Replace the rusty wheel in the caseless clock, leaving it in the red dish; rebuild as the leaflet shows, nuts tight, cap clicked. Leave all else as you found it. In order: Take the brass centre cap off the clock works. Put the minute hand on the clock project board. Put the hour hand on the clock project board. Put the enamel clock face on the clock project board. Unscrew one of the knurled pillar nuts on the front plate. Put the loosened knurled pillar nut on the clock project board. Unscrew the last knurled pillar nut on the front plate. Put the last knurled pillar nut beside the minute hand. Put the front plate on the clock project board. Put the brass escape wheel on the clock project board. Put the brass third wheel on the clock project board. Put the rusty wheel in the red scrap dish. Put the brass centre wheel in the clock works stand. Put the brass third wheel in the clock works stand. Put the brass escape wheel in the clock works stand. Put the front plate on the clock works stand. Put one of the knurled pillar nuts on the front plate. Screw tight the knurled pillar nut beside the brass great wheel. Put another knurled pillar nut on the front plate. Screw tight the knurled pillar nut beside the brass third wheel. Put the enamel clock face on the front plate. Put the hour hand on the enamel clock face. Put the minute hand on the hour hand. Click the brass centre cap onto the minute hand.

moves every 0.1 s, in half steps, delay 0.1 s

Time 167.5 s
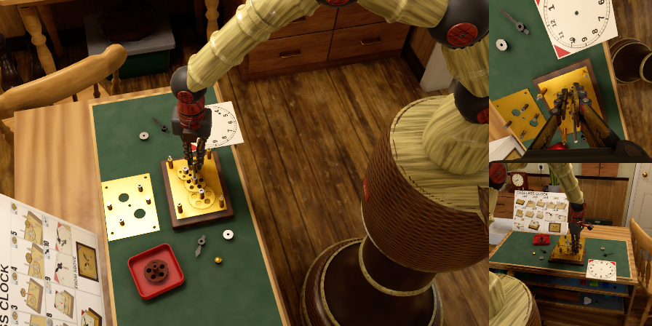C555 R471785446499600498600501493011e542636438

R503502493
R502502492
R499500496
R501500497
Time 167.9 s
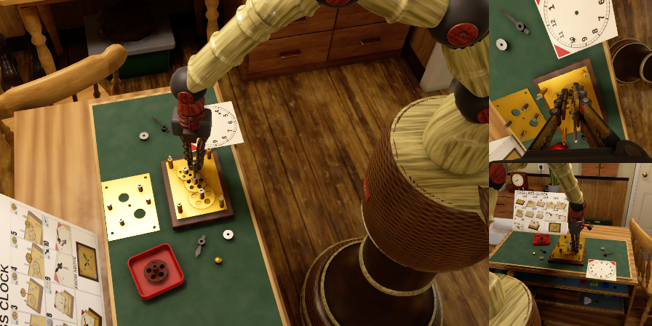C555 R471785446499600498600501493011e542636438

hold
hold
R502500499501500502500
R507500503
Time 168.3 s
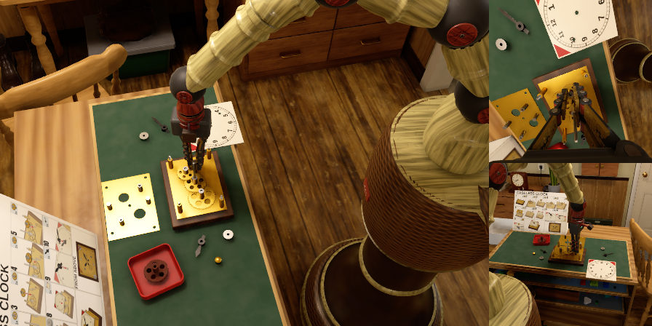C555 R471785446499600498600500493011e542637438

R509498503
R510494501
R510494501
R513496501
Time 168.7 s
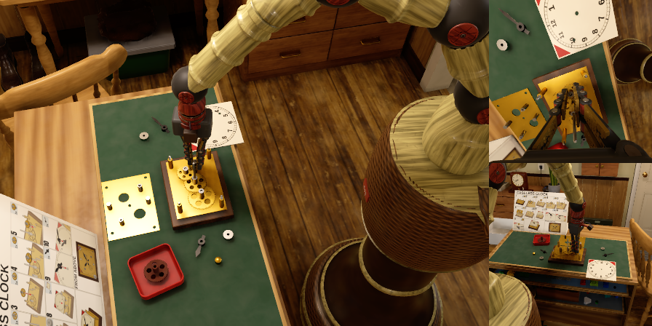C555 R471785446498600499600502493011e542636438

R511500502
R511502502
R511504502
R510504501
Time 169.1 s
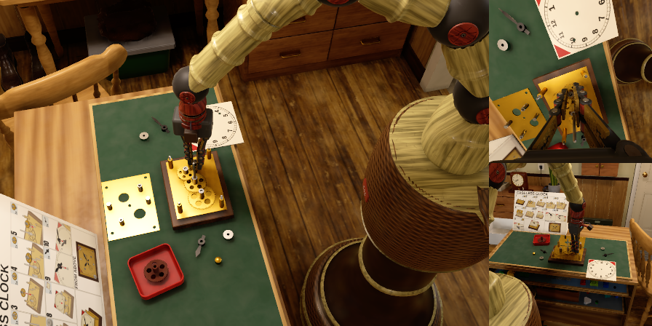C555 R471785446497600498600502493011e543635438

R507504500
R504504499
R502504499
R500504500499502498500
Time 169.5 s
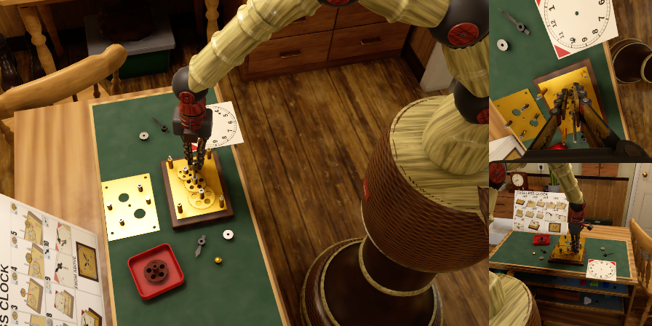C555 R471785446498600498600502493011e542636438

R500502500
hold
hold
hold
